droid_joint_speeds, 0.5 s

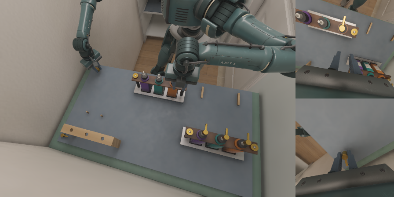R joints 91 29 -108 71 -83 73 -60, 562 -186 50, 0 0 -100, 98 20 0, 18. L joints 132 68 -117 119 109 -94 85, 369 299 245, 0 0 -100, -60 80 0, 27. Torso joints 428. Base. Camera 608 463 783, -19 -36 -91, -77 64 -9

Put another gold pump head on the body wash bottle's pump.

[0.31, -0.20, 0.04, 0.39, 0.15, 0.16, 1.21, 0.91, 0.00, 0.00, 0.00, 0.00, 0.01, -0.01, 0.00, 0.76, -0.003, 0.000, 0.000, 0.000]
